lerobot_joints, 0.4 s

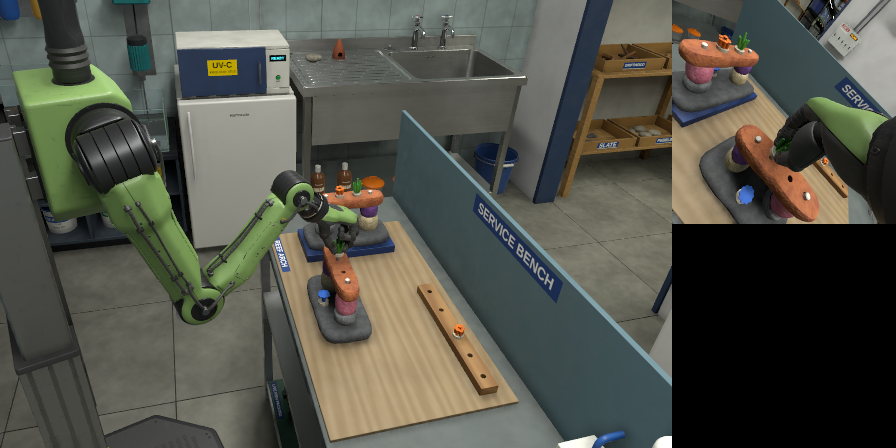R joints 12 1 124 -93 -3, 510 -163 1039, 11 -5 -99, 99 4 10, 6, tips 14 34 124, 24 54 125, 5 54 124, -10 43 56. Torso joints 821. Base. Camera -60 -1029 1767, 46 71 -54, 85 -52 4
{"j1.pos": 11.8, "j2.pos": 0.9, "j3.pos": 124.5, "j4.pos": -93.2, "j5.pos": -3.2, "grip.pos": 6, "thumb_x.pos": 14.4, "thumb_y.pos": 33.5, "thumb_z.pos": 124.0, "index_x.pos": 24.2, "index_y.pos": 54.0, "index_z.pos": 125.1, "middle_x.pos": 5.3, "middle_y.pos": 54.4, "middle_z.pos": 124.4, "ring_x.pos": -10.1, "ring_y.pos": 43.0, "ring_z.pos": 55.8, "t1.pos": 820.9, "forward.pos": 0.0, "left.pos": 0.0, "turn_left.pos": 0.0}

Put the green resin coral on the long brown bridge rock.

{"j1.pos": 11.1, "j2.pos": 0.9, "j3.pos": 123.7, "j4.pos": -91.7, "j5.pos": -3.2, "grip.pos": 0, "thumb_x.pos": 14.2, "thumb_y.pos": 43.6, "thumb_z.pos": 120.9, "index_x.pos": 22.3, "index_y.pos": 49.0, "index_z.pos": 123.1, "middle_x.pos": 6.3, "middle_y.pos": 49.6, "middle_z.pos": 122.5, "ring_x.pos": -10.1, "ring_y.pos": 43.1, "ring_z.pos": 55.8, "t1.pos": 820.8, "forward.pos": 0.0, "left.pos": 0.0, "turn_left.pos": 0.0}
